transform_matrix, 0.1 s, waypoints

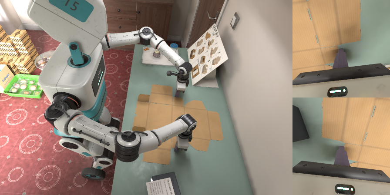R 573 -207 13, 0 -7 -100, 3 100 -7, 0. L 585 177 13, 0 7 -100, 3 100 7, 0. Base. Camera 387 -590 927, -1 62 -78, 100 8 5
right matrix: -1.000 0.030 -0.001 0.573 0.030 0.997 -0.072 -0.207 -0.001 -0.072 -0.997 0.013; gripper: 0.000
left matrix: -1.000 0.028 -0.001 0.585 0.028 0.997 0.067 0.177 0.003 0.067 -0.998 0.013; gripper: 0.000
base: 0.000 0.000 0.000

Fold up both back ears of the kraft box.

right matrix: -1.000 0.028 0.000 0.575 0.028 0.998 -0.058 -0.199 -0.001 -0.058 -0.998 0.017
left matrix: -1.000 0.024 -0.003 0.585 0.023 0.998 0.050 0.169 0.004 0.050 -0.999 0.017
base: 0.000 0.000 -0.001
